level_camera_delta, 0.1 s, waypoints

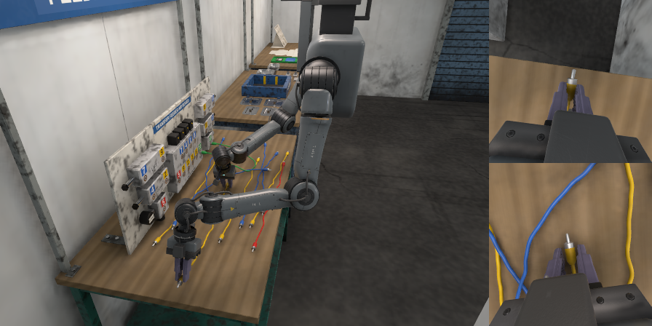R -97 855 1303, 7 93 37, 99 0 -17, 23. L -208 803 706, -10 92 -38, -97 0 26, 14. Base. Camera 871, -1 49 87, 100 2 0

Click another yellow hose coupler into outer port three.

R500501500499499500477 L500500500500500500486 B500500500
